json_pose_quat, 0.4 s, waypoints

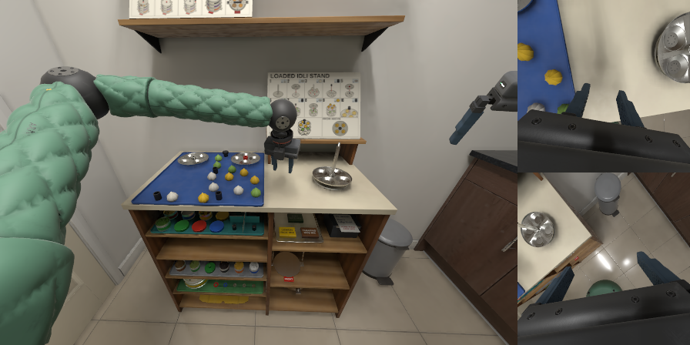R 571 -360 281, 33 -9 -94, -26 -97 0, 110. L 717 65 96, 29 -5 -96, -15 -99 1, 47. Base. Camera 148 19 397, 85 20 -49, 23 -97 0
{"right": {"position": [0.571, -0.360, 0.281], "rotation": [0.022, 0.977, -0.127, 0.170], "gripper": 0.110}, "left": {"position": [0.717, 0.065, 0.096], "rotation": [0.014, 0.986, -0.075, 0.147], "gripper": 0.047}, "base": [0.000, 0.000, 0.000]}

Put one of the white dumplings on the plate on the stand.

{"left": {"position": [0.654, 0.215, 0.072], "rotation": [-0.001, 0.998, 0.057, 0.007]}}
